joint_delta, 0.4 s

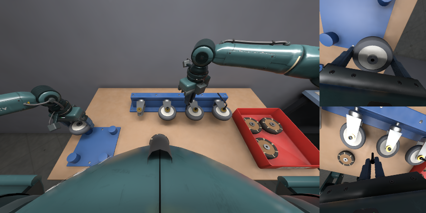R joints 97 37 -96 107 94 -86 -140, 433 -129 201, 0 0 -100, 49 -87 0, 12. L joints 98 78 -121 110 -96 67 32, 378 396 79, 1 -1 -100, 0 100 -1, 99. Torso joints 446. Base. Head 0 50. Camera 106 0 549, 64 0 -77, 0 -100 0

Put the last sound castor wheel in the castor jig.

R502500501500502498499488 L557464494583509545610487 T498 E501500
